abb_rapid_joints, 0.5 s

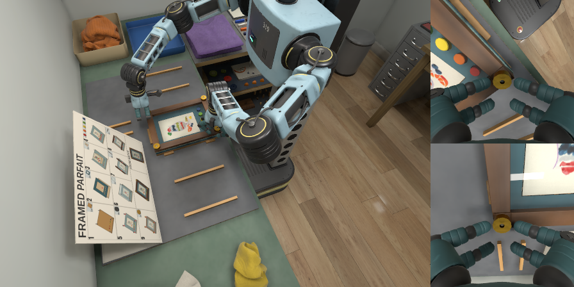R joints 73 15 -88 59 -107 76 138, 582 -91 831, 9 0 -100, 4 100 0, 30, tips 19 -23 109, 19 23 109, -19 20 109, -19 -20 108. L joints 85 37 -115 127 -114 75 -127, 323 109 831, 6 7 -100, -73 68 0, 30, tips 19 23 109, 19 -23 108, -19 -19 108, -19 19 108. Torso joints 704. Base. Camera 510 643 1636, -18 -51 -84, -94 34 -1
T_ROB_R: MoveAbsJ [72.9,15.4,-87.8,59.4,-107.1,76.2,138.3], vmax, fine, tool0;
T_ROB_R: g_MoveTo 29.9;
T_ROB_R: Set_thumb [18.6,-22.7,108.9];
T_ROB_R: Set_index [18.6,23.4,108.8];
T_ROB_R: Set_middle [-18.6,19.9,108.6];
T_ROB_R: Set_ring [-18.6,-19.8,108.2];
T_ROB_L: MoveAbsJ [85.2,36.7,-114.6,127.1,-113.7,75.2,-127.1], vmax, fine, tool0;
T_ROB_L: g_MoveTo 29.8;
T_ROB_L: Set_thumb [18.5,22.8,108.6];
T_ROB_L: Set_index [18.6,-23.2,108.3];
T_ROB_L: Set_middle [-18.6,-18.9,107.8];
T_ROB_L: Set_ring [-18.6,19.3,108.1];
Set_torso [703.9];
Set_base [0.0,0.0,0.0];

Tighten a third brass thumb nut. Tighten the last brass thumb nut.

T_ROB_R: MoveAbsJ [73.4,15.4,-88.9,59.5,-99.6,74.5,61.4], vmax, fine, tool0;
T_ROB_R: g_MoveTo 29.4;
T_ROB_R: Set_thumb [18.6,-22.4,109.1];
T_ROB_R: Set_index [18.6,22.4,108.8];
T_ROB_R: Set_middle [-18.6,22.8,109.2];
T_ROB_R: Set_ring [-18.6,-21.5,108.6];
T_ROB_L: MoveAbsJ [76.1,39.5,-106.2,127.1,-111.2,81.7,-58.9], vmax, fine, tool0;
T_ROB_L: g_MoveTo 29.4;
T_ROB_L: Set_thumb [18.5,23.2,108.9];
T_ROB_L: Set_index [18.6,-23.2,109.3];
T_ROB_L: Set_middle [-18.6,-22.3,108.4];
T_ROB_L: Set_ring [-18.6,21.9,108.4];
Set_torso [705.2];
